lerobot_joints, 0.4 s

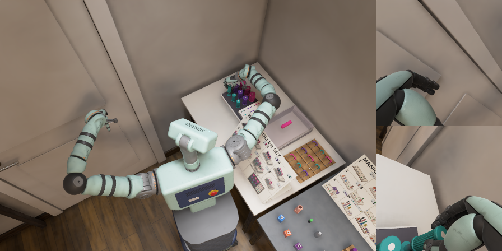R joints 77 79 -84 68 -57 59 97, 576 -411 126, 5 0 -100, 60 80 3, 18, tips 13 25 104, 18 55 105, 4 57 105. L joints 12 128 13 115 128 -67 56, 441 330 374, 0 0 -100, -100 0 0, 81, tips 13 10 103, 18 -89 104, 3 -90 105. Torso joints 234. Base. Camera -431 72 1617, 49 -9 -87, -32 -95 -8
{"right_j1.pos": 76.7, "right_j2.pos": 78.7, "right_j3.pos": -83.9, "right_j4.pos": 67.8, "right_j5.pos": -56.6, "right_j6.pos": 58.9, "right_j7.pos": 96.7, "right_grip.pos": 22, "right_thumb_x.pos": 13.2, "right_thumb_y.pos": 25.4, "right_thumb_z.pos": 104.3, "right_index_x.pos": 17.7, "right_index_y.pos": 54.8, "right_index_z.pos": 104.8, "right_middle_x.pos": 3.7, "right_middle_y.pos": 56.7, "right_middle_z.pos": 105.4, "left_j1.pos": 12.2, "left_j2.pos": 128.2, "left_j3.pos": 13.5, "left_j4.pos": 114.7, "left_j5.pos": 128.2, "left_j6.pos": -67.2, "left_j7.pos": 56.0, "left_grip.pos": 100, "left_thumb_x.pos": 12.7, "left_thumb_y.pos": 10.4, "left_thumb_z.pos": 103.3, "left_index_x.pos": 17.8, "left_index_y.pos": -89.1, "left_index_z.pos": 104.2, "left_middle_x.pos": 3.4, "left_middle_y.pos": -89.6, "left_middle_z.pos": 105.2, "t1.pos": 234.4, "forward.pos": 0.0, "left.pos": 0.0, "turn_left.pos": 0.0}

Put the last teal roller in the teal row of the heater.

{"right_j1.pos": 72.9, "right_j2.pos": 76.4, "right_j3.pos": -83.1, "right_j4.pos": 66.1, "right_j5.pos": -54.7, "right_j6.pos": 56.0, "right_j7.pos": 94.6, "right_grip.pos": 3, "right_thumb_x.pos": 13.2, "right_thumb_y.pos": 32.7, "right_thumb_z.pos": 102.6, "right_index_x.pos": 17.5, "right_index_y.pos": 51.1, "right_index_z.pos": 104.2, "right_middle_x.pos": 3.9, "right_middle_y.pos": 52.5, "right_middle_z.pos": 104.2, "left_j1.pos": 12.4, "left_j2.pos": 128.2, "left_j3.pos": 13.4, "left_j4.pos": 114.7, "left_j5.pos": 128.1, "left_j6.pos": -67.3, "left_j7.pos": 56.1, "left_grip.pos": 100, "left_thumb_x.pos": 12.7, "left_thumb_y.pos": 10.4, "left_thumb_z.pos": 103.3, "left_index_x.pos": 17.8, "left_index_y.pos": -89.1, "left_index_z.pos": 104.2, "left_middle_x.pos": 3.4, "left_middle_y.pos": -89.6, "left_middle_z.pos": 105.2, "t1.pos": 234.4, "forward.pos": 0.0, "left.pos": 0.0, "turn_left.pos": 0.0}
